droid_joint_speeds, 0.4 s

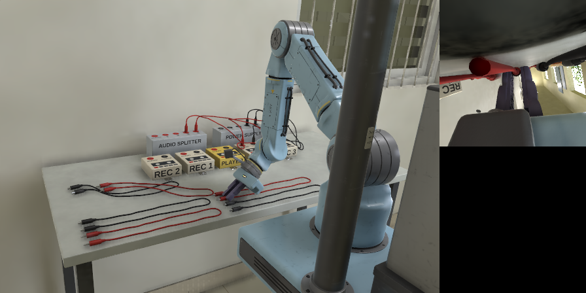R joints 12 54 3 128 66 55 -15, 433 85 14, 0 77 -64, -100 2 2, 11. Torso joints 521. Base. Camera -408 621 519, 81 -48 -33, -50 -87 5

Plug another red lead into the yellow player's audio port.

[0.00, -0.04, 0.00, 0.01, -0.03, 0.01, 0.04, 1.00, 0.000, 0.000, 0.000, 0.000]
